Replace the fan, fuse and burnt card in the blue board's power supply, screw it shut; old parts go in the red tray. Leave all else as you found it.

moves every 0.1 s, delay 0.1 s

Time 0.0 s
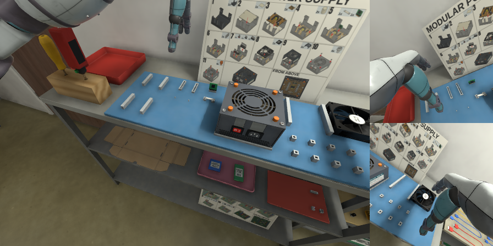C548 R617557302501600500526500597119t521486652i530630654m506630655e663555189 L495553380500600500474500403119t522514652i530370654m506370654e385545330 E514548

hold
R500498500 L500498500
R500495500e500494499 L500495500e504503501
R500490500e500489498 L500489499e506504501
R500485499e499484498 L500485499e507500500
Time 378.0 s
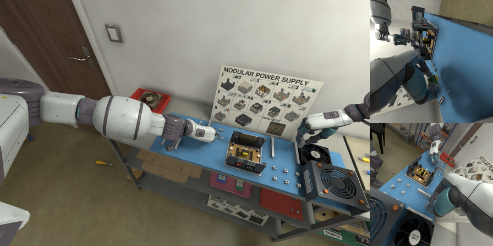C548 R626642347500600500406500534000t522545653i524575655m509556579e656592231 L527661373528563572406502535009t525464633i526424635m509446583e385578334 E514548

L500503504512499495500m500499498e492536478
L500501503508499496500e495524485
L500503501m500499497
hold
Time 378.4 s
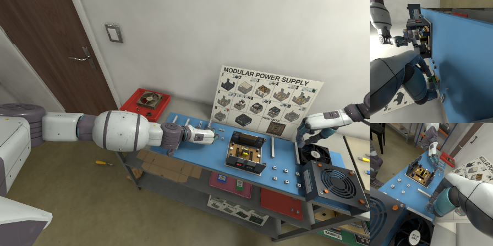C548 R626643347500600500406500534000t522545653i524575655m509556579e656592231 L527662375530551581406503534010t525464633i526424635m509444581e381593325 E514548

L500500500501500500500
hold
L501501501
L503503504
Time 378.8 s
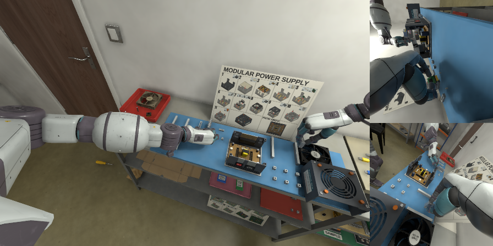C548 R626642347500600500406500534000t522545653i524575655m509556579e656592231 L527662375530550581406502534010t525464633i526424635m509444579e381594325 E514548

L505505506
L505506506
L504505504
L502504503
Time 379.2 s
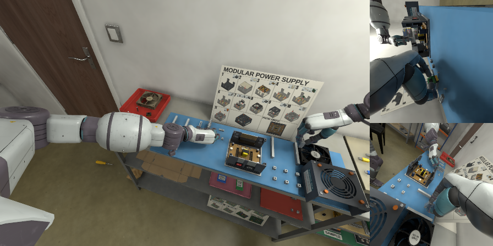C548 R626643347500600500406500534000t522545653i524575655m509556579e655592231 L529664377530550581406502534010t525464633i526424635m509444579e383595325 E514548

L500503502
hold
hold
hold
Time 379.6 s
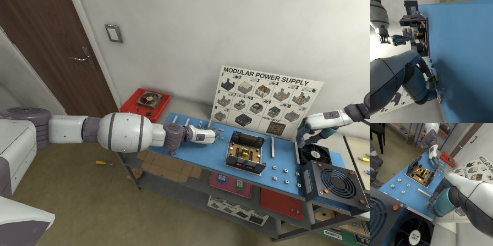C548 R626642347500600500406500534000t522545653i524575655m509556579e656592231 L529664377530550581406502534010t525464633i526424635m509444579e384596326 E514548

L500501501
hold
L500500501
L500500501
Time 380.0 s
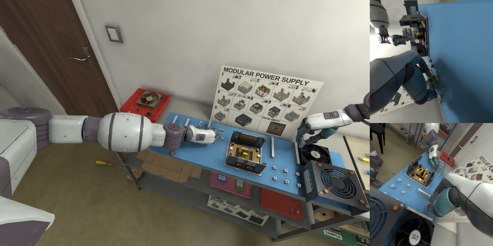C548 R626643347500600500406500534000t522545653i524575655m509556579e656592231 L529665378530550581406502534010t525464633i526424635m509444579e384596326 E514548

Lt500497499m500500501
hold
Lm500501502
hold
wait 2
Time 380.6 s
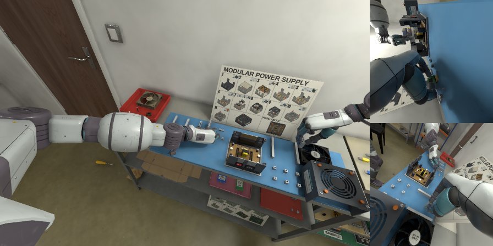C548 R626642347500600500406500534000t522545653i524575655m509556579e656592231 L529665378530550581406502534009t525464633i526424635m509445581e384596326 E514548

L500500499t500498499i501503499
Lt500499500i500501500
Lt500501500i500499500
hold
Lt500502500i500498500
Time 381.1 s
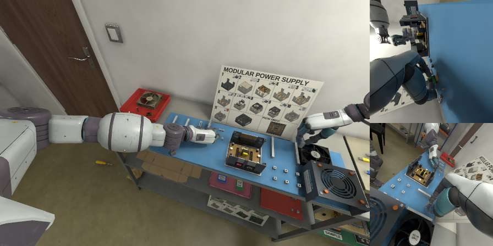C548 R626642347500600500406500534000t522545653i524575655m509556579e656592231 L529664377530550581406502534009t524464633i526424635m509445581e384596325 E514548

hold
Lt500502500i499498500
Lt500504500i499494500m500500501
Lt500502500i499492500m500501506
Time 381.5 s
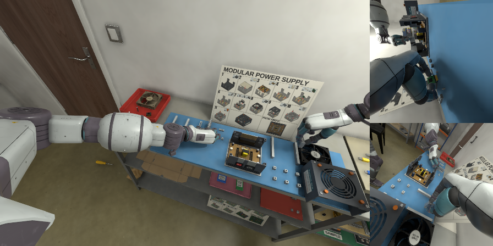C548 R626642347500600500406500534000t522545653i524575655m509556579e656592231 L529664377530550581406502534013t524467633i526421635m509445581e384596325 E514548

Lm500500507
Lt500499500i500499500m500500508
Lm500500505
Lm499500504
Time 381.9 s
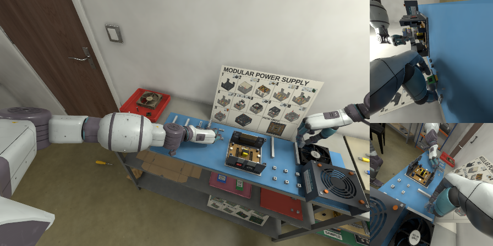C548 R626642347500600500406500534000t522545653i524575655m509556579e656592231 L529664377530550581406502534018t524468633i525415635m509446590e384596325 E514548

hold
hold
L498497496
L497494491
L496489488
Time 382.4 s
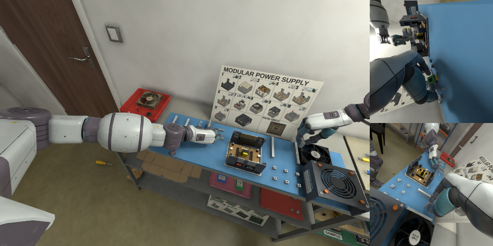C548 R626643347500600500406500534000t522545653i524575655m509556579e655592231 L529664376530550581406502534017t524468633i525416635m508446593e382595325 E514548

L497485489499500500500
L498481492496500501500
L499480495491500503500
L500486499486500505500
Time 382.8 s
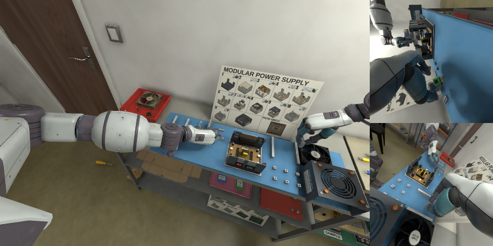C548 R626642347500600500406500534000t522545653i524575655m509556579e656592231 L528657372530553579406503534017t524468633i525416635m508446593e381587328 E514548

L502491503483500506500
L503495506481500507500
L503495506480499507500
L502495506480499507500e531435527
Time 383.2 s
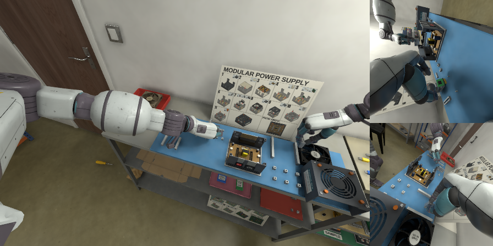C548 R626643347500600500406500534000t522545653i524575655m509556579e656592231 L528655372525572565406503533017t524468633i526416635m508446593e388566339 E514548

L502496505480500507500e536433524
L502496505482500507500e541433521
L504497503484500506500e550429519
L503498505487499505500e557428515
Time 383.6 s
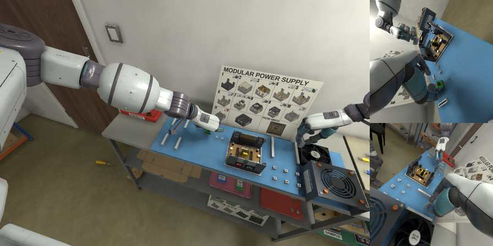C548 R627643347500600500406500534000t522545653i524575655m509556579e656592232 L528654374518587546405503532017t524468633i526416635m508446593e403541347 E514548

L502497510491497505500e535460508
L500497509492498504500e504501501
L499500500491501503500e487526499
L499497500491501502500
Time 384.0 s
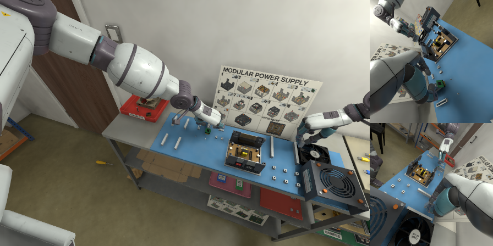C548 R626644347500600500406500534000t522545653i524575655m509556579e655592232 L528654376512593534405501530017t524468633i526416635m508446593e408536349 E514548

L500496501492500502500
L502497503489500503500
L503498505485500505500
L503498507482500506500
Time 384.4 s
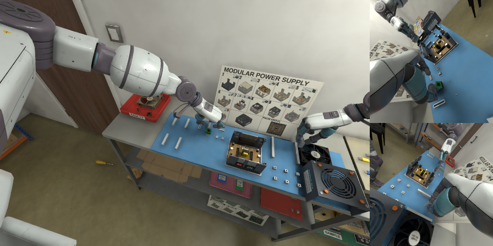C548 R627643347500600500406500534000t522545653i524575655m509556579e656592232 L529653376509597523405501530017t524468633i526416635m508446593e407543348 E514548

L503497507481500506500
L502498506482499506500
L502498505484499506500e521509506
L502498505487499505500e519505505
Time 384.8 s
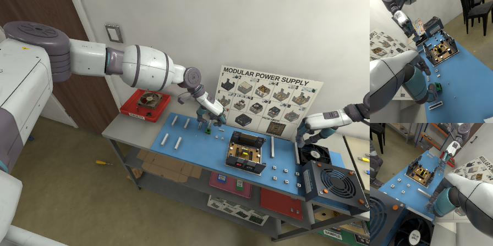C548 R627643347500600500406500534000t522545653i524575655m509556579e656592231 L530652377500600498405501530017t524468633i526416635m508446593e411552350 E514548

L502499503490500503500
L501501502495500502500
L500501501498500501500
hold
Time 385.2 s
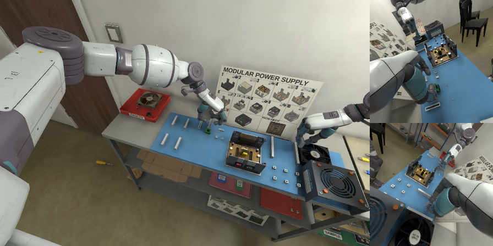C548 R626643347500600500406500534000t522545653i524575655m509556579e655592231 L530651378495599483404500529017t524468633i526416635m508446593e417555351 E514548

hold
hold
Lt500501503i499498504
Lt500510512i497487514
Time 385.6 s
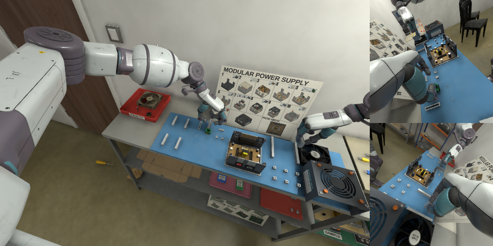C548 R626643347500600500406500534000t522545653i524575655m509556579e656592232 L530651378495598483404500529017t524468634i525415637m508446593e417555351 E514548

Lt499526519i496470518
Lt501538515i498466512
Lt501530507i500474503
Lt498518500
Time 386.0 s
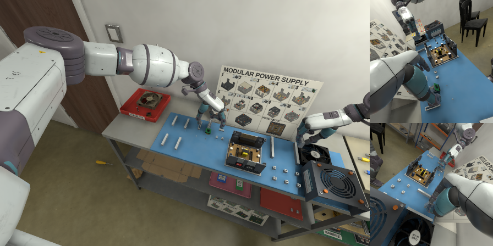C548 R626643347500600500406500534000t522545653i524575655m509556579e656592232 L530651378495598483404500529073t525505654i522377654m508446593e417555351 E514548

Lt497508499i500493499
Lt497504498
Lt499502499
Lt500497501i500501500
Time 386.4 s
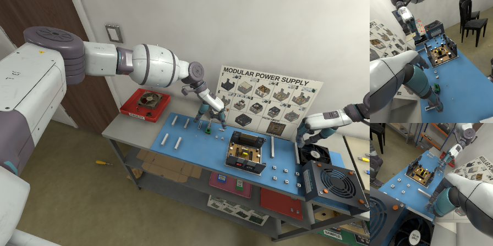C548 R626643347500600500406500534000t522545653i524575655m509556579e656592232 L530651378495598483404500529084t522514652i522372653m508446593e417555351 E514548

Lt500493502i500504501
Lt500491501i500506501
Lt499490500i499506500
Lt499490500i499506499
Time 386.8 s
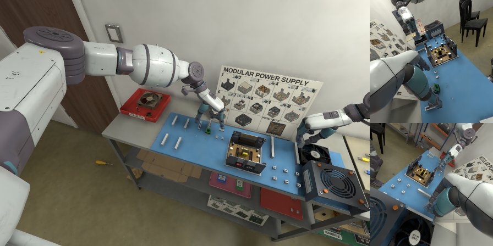C548 R626643347500600500406500534000t522545653i524575655m509556579e656592232 L530651378495598483404500529068t522503654i522384657m508446593e417555351 E514548

Lt499490500i499504498
Lt500489500
Lt500490500i500504499
Lt500490500i500507500
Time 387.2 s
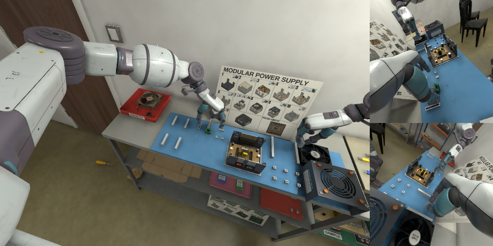C548 R626643347500600500406500534000t522545653i524575655m509556579e656592232 L530651378495598483404500529052t521490654i521389655m508446593e417555351 E514548

Lt500491500i500509500
Lt500491500i500510500
Lt500491500i500510500
Lt500492500i501511500
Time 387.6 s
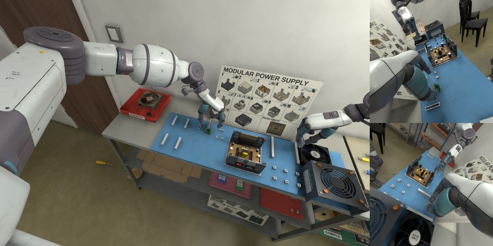C548 R626643347500600500406500534000t522545653i524575655m509556579e656592232 L530651378495598483404500529035t521479654i521401655m508446593e417555351 E514548

Lt500498500i500507500
Lt500499499i500504499m500500499
Lt500501500i500501500m501500500
Lt500497500i500504500m500500501
Lt500499500i500501500m500500501
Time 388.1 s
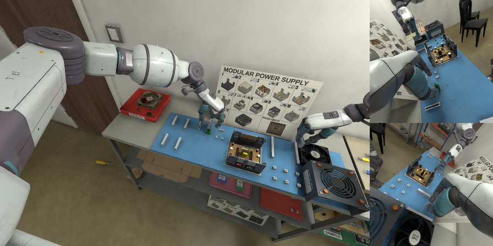C548 R626643347500600500406500534000t522545653i524575655m509556579e656592232 L530651378495598483404500529028t521475653i522409655m509446592e417555351 E514548

Lt501494499i501506499m500500498
Lt500498500i500502500m500499500
hold
Lt500502501i500498501
Lt500501500i500500501m500500501
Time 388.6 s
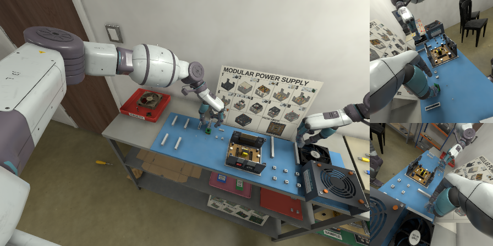C548 R626643347500600500406500534000t522545653i524575655m509556579e656592232 L530651378495598483404500529024t521473653i522411655m508445593e417555351 E514548

Lt500499500i500501500
Lt500499500
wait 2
L499507502497501500500
L498514504494503499500
L498518504493503499500
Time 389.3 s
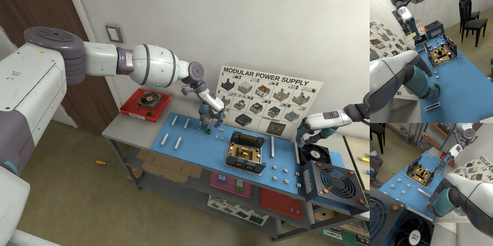C548 R627643347500600501406500534000t522545653i524575655m509556579e656592232 L530653379495598481405501530023t521472653i522412655m509446593e419559352 E514548

L498516504494503499500
L499513501e509510501
L499513498
L499512497
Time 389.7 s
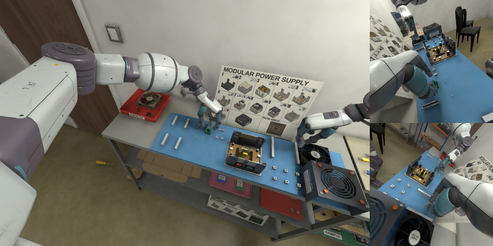C548 R626643347500600500406500534000t522545653i524575655m509556579e656592231 L529659379495596474406505533023t521472653i522412655m509446593e422564351 E514548

L499510497
L500507499
hold
hold
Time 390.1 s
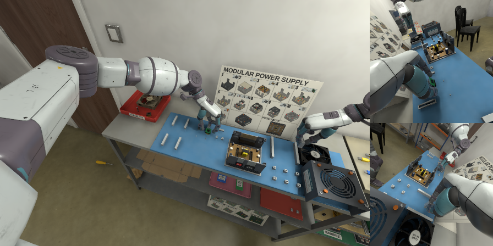C548 R626643347500600500406500534000t522545653i524575655m509556579e656592231 L529663378495597474406504533023t521472653i522412655m509446593e422566351 E514548

hold
L500500499499501500500t500498500i500502500
L500500499499502500500t500499500i500501500
Lt500496499i500504499m500500498
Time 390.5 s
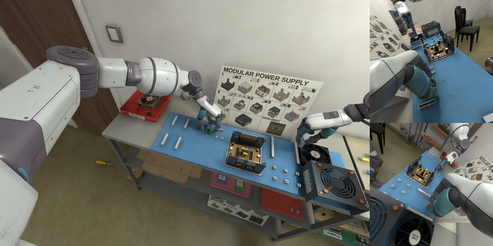C548 R626643347500600500406500534000t522545653i524575655m509556579e656592232 L529663378495596474406505534021t522471653i522413655m509446593e423566351 E514548

Lt500498500i500502500m500501500
Lt500499500i500501500m500500501
Lt500498500i500502500m500500499
Li500502500m500499500
Lt500495500i501504500
Li501504500m500500501
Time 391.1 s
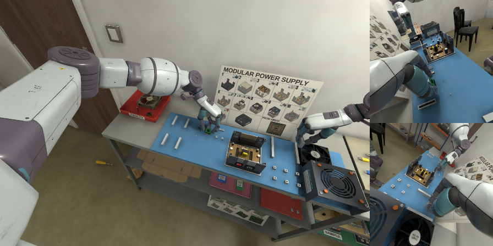C548 R626643347500600500406500534000t522545653i524575655m509556579e656592232 L529663378495596474406505535017t522468653i523416655m509446592e423566351 E514548

Lt499496500i500504500
Lt500496500i500504500
Lt500498499i500502499
Lt500498499i500502499m500500497
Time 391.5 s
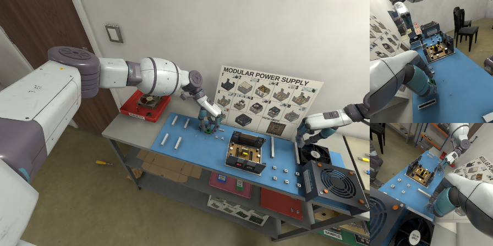C548 R626643347500600500406500534000t522545653i524575655m509556579e656592232 L529663378495596474406505535011t521464654i523419655m509446593e423566351 E514548

Lt500496499i500504499m500501496
hold
Lm500500496
hold
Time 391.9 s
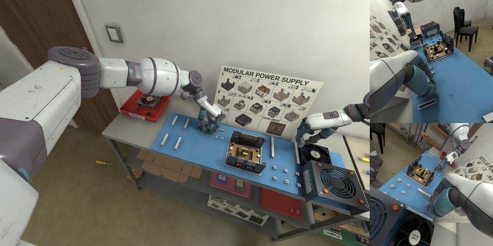C548 R626643347500600500406500534000t522545653i524575655m509556579e656592231 L529663378495596474406505535011t521464653i523419655m509446589e423566351 E514548

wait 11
Lt500498500i500502500m500500499
Lt500499500i500501500m500500499
Lt500501500i500499500m500500501
Lm500500501
Lt500501500i500499500
Lt500501500i500499500
Lt500502500i500498500
hold
Lt500502500m500500502
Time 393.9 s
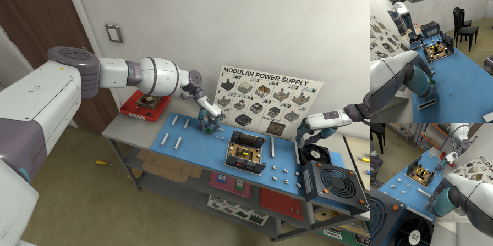C548 R626643347500600500406500534000t522545653i524575655m509556579e656592232 L529663378495596474406505535016t521467653i523416655m509446587e423566351 E514548

Lm500500503
hold
L501500501500499500500m500500503
Lm500500503
L500500501
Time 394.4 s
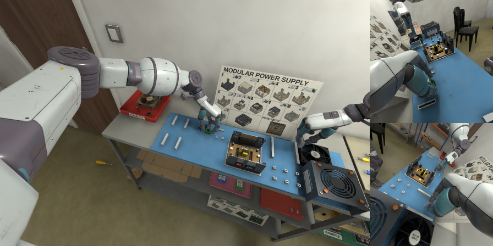C548 R626643347500600500406500534000t522545653i524575655m509556579e656592231 L529663378495596474406505534016t521468653i523416655m509446591e423566351 E514548

Lt500498500i500501500m500500502
Lt500495500i500505500
Lt500495500
Lt500495500i500506500
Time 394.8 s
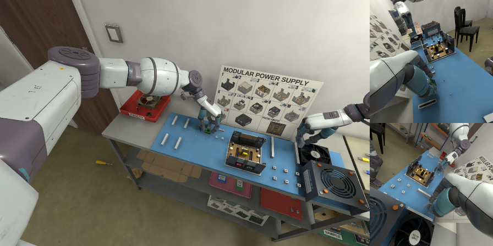C548 R626643347500600500406500534000t522545653i524575655m509556579e656592232 L529663379495596474406505534012t521465653i523419655m509446593e423566351 E514548

Lt500498499i500503499
Lt501497499i501504499m500500497
Lm500501496
hold
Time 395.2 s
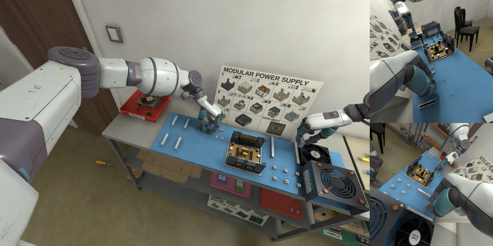C548 R626643347500600500406500534000t522545653i524575655m509556579e656592231 L529663379495596474406505534011t521465653i523420655m509446590e423566351 E514548

Lm500500496
hold
hold
hold
hold
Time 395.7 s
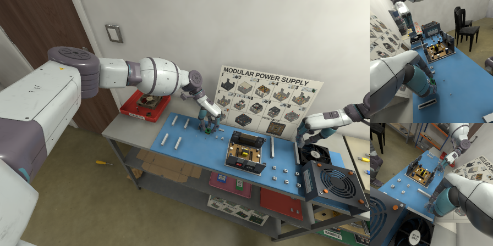C548 R626643347500600500406500534000t522545653i524575655m509556579e656592231 L529663379495596474406505534011t522465653i524420655m509446587e423566351 E514548

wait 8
L500497498501500500500t500496499m500499499
L500494496502500499500t500495499i500504499m500499498
L500493494504499498500i500505499m500500498
L501494492506498497500m500500498
L502494491507498496500e483488498
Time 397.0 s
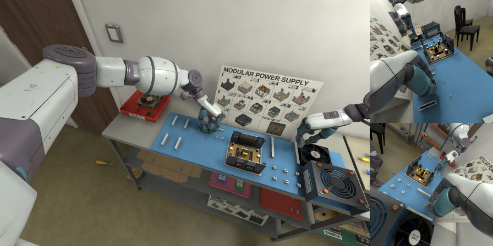C548 R626643347500600500406500534000t522545653i524575655m509556579e655592231 L529661377497597478406505533011t521464653i523420655m509445585e419564350 E514548

L502493491508498496500e483488497
L502494491508498496500e483490497
L502494490507498496500e484491496
L502495491507498496500
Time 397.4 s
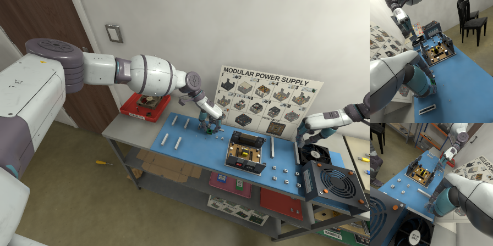C548 R626643347500600500406500534000t522545653i524575655m509556579e656592231 L530658374503599489405506531011t521464653i523420655m509445584e412559350 E514548

L503493491508498495500
L502495491508498496500
L502495490507498496500
L503494492507499496500
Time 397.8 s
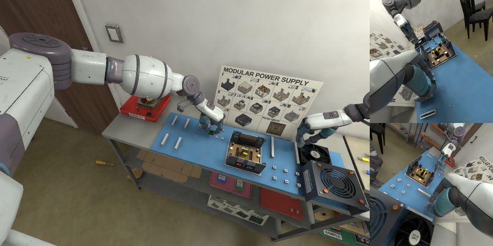C548 R626643347500600500406500534000t522545653i524575655m509556579e656592232 L532656371509600500405508529011t521464653i523420655m509445584e407555348 E514548

L501496493506499497500
L501498496
L501499499501500499500
L500501500
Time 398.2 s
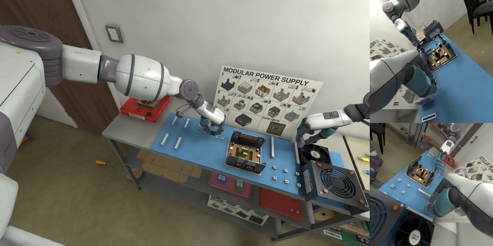C548 R627643347500600500406500534000t522545653i524575655m509556579e656592232 L533655369512599506405510529011t521464653i523420655m509445584e405553348 E514548

hold
L501498499
L509492492500500501500e509487504
L520486483e519477507
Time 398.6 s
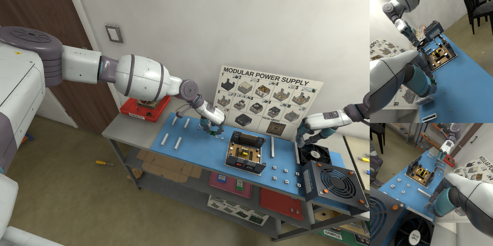C548 R627643347500600500406500534000t522545653i524575655m509556579e656592231 L533654368512599506405510529011t521464653i523420655m509445584e406552348 E514548

L533483476500500502500e532470510
L543485474e543470512
L550492475e552476512
L552498478
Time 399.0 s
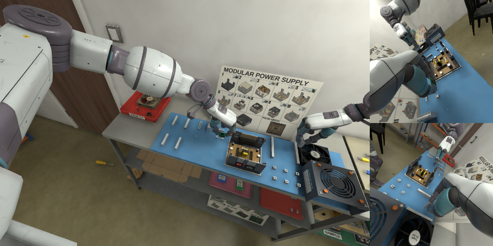C548 R626643347500600500406500534000t522545653i524575655m509556579e656592232 L547648359511599506405508529011t521464653i523420655m509445584e423541353 E514548

L549502483501500500500
L541505485
L528509489
L516511494e521503501
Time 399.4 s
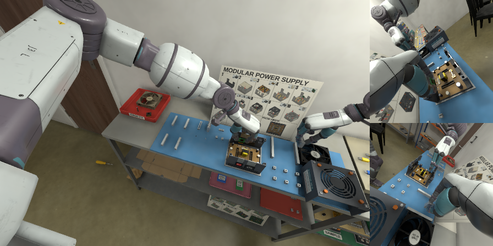C548 R626643347500600500406500534000t522545653i524575655m509556579e655592231 L564649352510599506405508529011t521464653i523420655m509445584e438538354 E514548

L506515498e511507501
L501515500e506509501
L499511501e502507500
hold
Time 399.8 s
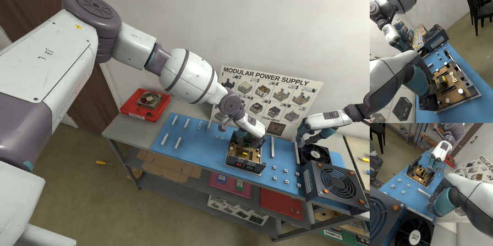C548 R626643347500600500406500534000t522545653i524575655m509556579e656592231 L568655350510599507405508529011t521464653i523420655m509445584e444540354 E514548

hold
hold
hold
hold
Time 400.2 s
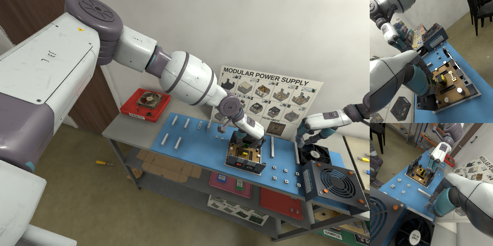C548 R626643347500600500406500534000t522545653i524575655m509556579e655592232 L568656351510599507405508529011t521464653i523420655m509445584e444541355 E514548

hold
L500499500
hold
hold
